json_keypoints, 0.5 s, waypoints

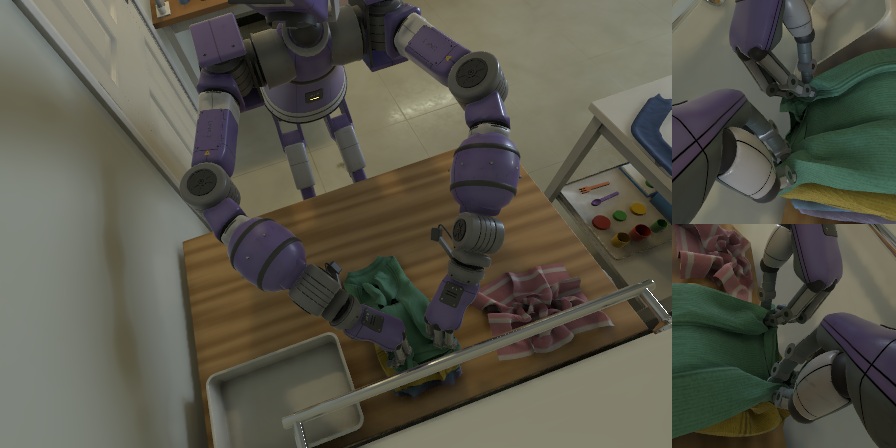R 738 -63 102, 34 0 -94, 50 85 18, 0, tips 16 47 122, 26 56 125, 4 57 124, -12 52 121. L 743 49 101, 33 0 -94, -52 83 -19, 0, tips 16 -44 122, 21 -58 125, 3 -53 123, -12 -51 121. Base. Camera 872 -128 872, -50 6 -86, 32 94 -11
{"right": {"points": [697.7, -63.1, 215.2, 733.4, -71.8, 100.5, 743.4, -54.9, 104.1], "thumb": [16.1, 46.6, 121.9], "index": [26.4, 55.7, 125.5], "middle": [3.7, 56.6, 124.4], "ring": [-12.2, 52.1, 121.4]}, "left": {"points": [703.1, 49.4, 214.1, 738.0, 57.5, 99.2, 748.5, 40.8, 102.9], "thumb": [15.6, -44.1, 122.0], "index": [20.9, -57.9, 125.2], "middle": [3.3, -53.2, 123.3], "ring": [-12.2, -51.3, 121.3]}, "base": [0.0, 0.0, 0.000]}

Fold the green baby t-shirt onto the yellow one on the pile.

{"right": {"points": [704.6, -63.5, 208.2, 740.3, -72.4, 93.6, 750.3, -55.4, 97.1], "thumb": [19.1, 71.5, 107.9], "index": [19.5, 36.6, 116.8], "middle": [4.9, 48.5, 121.2], "ring": [-12.2, 52.0, 121.4]}, "left": {"points": [708.7, 50.7, 207.5, 744.8, 58.9, 92.9, 755.2, 42.2, 96.7], "thumb": [18.8, -69.1, 108.9], "index": [19.8, -38.6, 117.0], "middle": [4.1, -47.6, 120.5], "ring": [-12.2, -51.2, 121.3]}, "base": [0.0, 0.1, 0.000]}
